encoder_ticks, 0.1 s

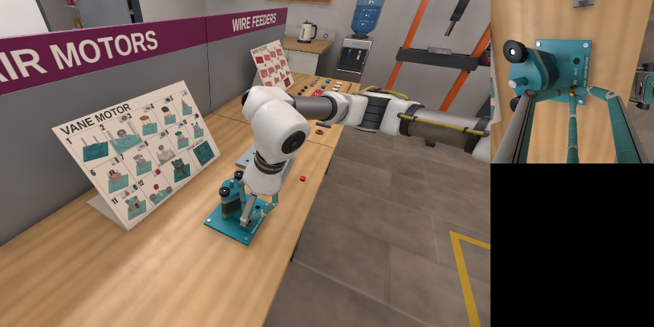R joints 80 40 -70 100 -112 99 86, 575 -140 903, 20 -7 -98, -83 52 -21, 6, tips 0 -9 199, 8 6 198, -7 6 198. Torso joints 311. Base. Camera 442 228 1377, 29 -74 -61, -92 -40 4
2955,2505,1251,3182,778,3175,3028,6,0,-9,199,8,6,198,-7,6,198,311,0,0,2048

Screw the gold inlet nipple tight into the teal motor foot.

2919,2496,1302,3186,749,3207,3477,0,0,1,196,-4,0,193,1,-2,194,311,0,0,2048
